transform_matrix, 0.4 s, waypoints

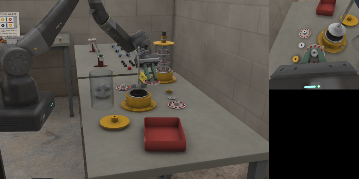R 635 123 90, 22 -68 -70, -95 -31 0, 23. Base. Camera 527 -1110 475, 2 94 -34, 100 -2 0
matrix: 0.220 -0.951 0.219 0.635 -0.668 -0.310 -0.677 0.123 0.712 0.002 -0.703 0.090; gripper: 0.023
base: 0.000 0.000 0.000

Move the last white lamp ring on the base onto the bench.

matrix: 0.220 -0.950 0.222 0.638 -0.670 -0.313 -0.673 0.127 0.709 -0.001 -0.705 0.030; gripper: 0.012
